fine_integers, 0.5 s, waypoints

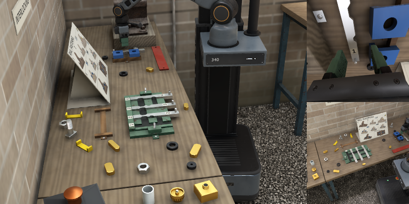R -151 -530 77, 0 1 -100, 96 26 1, 54. Base. Camera 1962 -240 874, -87 -6 -49, -4 100 -4
-15097,-53033,7745,-19037,-24949,-173,5375,0,0,0

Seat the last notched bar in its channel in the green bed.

-16428,-53483,6989,-19839,-24306,-10,5374,1,0,-2
